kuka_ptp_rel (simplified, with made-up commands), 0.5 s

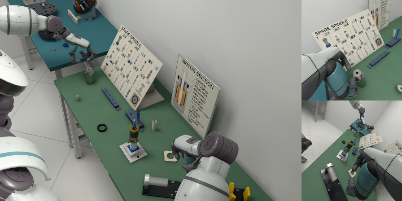R joints 75 55 -27 107 101 -93 -46, 639 -286 218, 0 1 -100, 4 100 1, 12, tips 24 35 133, 26 81 135, 9 55 93. L joints 82 96 -66 104 114 -40 -14, 603 551 131, -4 -24 -97, -96 26 -2, 16, tips 24 -32 133, 26 -84 135, 9 -55 93. Torso joints 390. Base. Camera 162 -707 1143, 42 57 -70, 84 -54 7

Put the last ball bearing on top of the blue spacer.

R: GRIP(12.6)
L: PTP_REL {A1 -4.51, A2 -3.08, A3 -4.53, A4 -7.82, A5 6.90, A6 6.28, A7 -10.66}
L: GRIP(16.8)
